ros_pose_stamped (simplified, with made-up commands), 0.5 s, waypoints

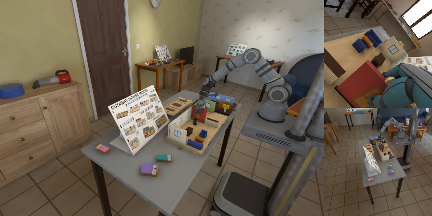R 479 106 83, 5 2 -100, 0 100 2, 4, tips 12 32 105, 19 48 105, 5 48 105. Base. Camera 112 1105 637, 51 -73 -46, -81 -58 2
pose: {position: {x: 0.4787, y: 0.1063, z: 0.0834}, orientation: {x: 0.000, y: 1.000, z: 0.011, w: 0.026}}
gripper: {position: 0.0036}
thumb: {thumb_x: 0.0121, thumb_y: 0.0322, thumb_z: 0.1045}
index: {index_x: 0.0192, index_y: 0.0484, index_z: 0.1050}
middle: {middle_x: 0.0051, middle_y: 0.0485, middle_z: 0.1050}
base: {forward: 0.0000, left: 0.0000, turn_left: 0.000}

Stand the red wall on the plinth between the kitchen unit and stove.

pose: {position: {x: 0.4767, y: 0.1063, z: 0.0757}, orientation: {x: 0.003, y: 1.000, z: 0.008, w: 0.029}}
gripper: {position: 0.0000}
thumb: {thumb_x: 0.0127, thumb_y: 0.0425, thumb_z: 0.1012}
index: {index_x: 0.0183, index_y: 0.0427, index_z: 0.1031}
middle: {middle_x: 0.0050, middle_y: 0.0436, middle_z: 0.1027}
base: {forward: -0.0001, left: -0.0002, turn_left: 0.000}
